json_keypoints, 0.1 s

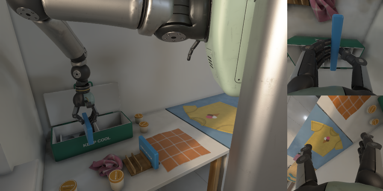R 551 103 460, 0 0 -100, 0 100 0, 126, tips 0 -75 145, 23 74 147, 0 74 147, -23 74 147. L 183 642 213, 2 7 -100, -65 76 4, 17, tips 0 17 144, 23 -17 146, 0 -17 146, -23 -17 146. Base. Camera -415 216 573, 92 22 -34, 22 -97 -3
{"right": {"points": [551.4, 103.5, 579.7, 551.2, 30.1, 459.9, 551.2, 176.2, 459.5], "thumb": [0.0, -75.3, 145.1], "index": [23.0, 73.6, 146.7], "middle": [0.0, 73.6, 146.7], "ring": [-23.0, 73.6, 146.7]}, "left": {"points": [180.7, 633.7, 333.0, 171.3, 656.1, 214.1, 195.1, 628.3, 212.6], "thumb": [0.0, 16.9, 143.7], "index": [23.0, -17.3, 146.4], "middle": [0.0, -17.4, 146.3], "ring": [-23.0, -17.5, 146.2]}, "base": [0.0, 0.0, 0.000]}

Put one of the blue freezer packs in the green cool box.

{"right": {"points": [551.6, 103.4, 579.9, 551.3, 30.0, 460.1, 551.2, 176.1, 459.7]}, "left": {"points": [184.3, 684.7, 333.2, 180.3, 704.7, 214.4, 194.5, 688.1, 213.2], "thumb": [0.0, 0.2, 136.2], "index": [23.0, -7.0, 143.0], "middle": [0.0, -7.6, 142.8], "ring": [-23.0, -7.3, 142.8]}, "base": [0.2, -0.1, 0.000]}
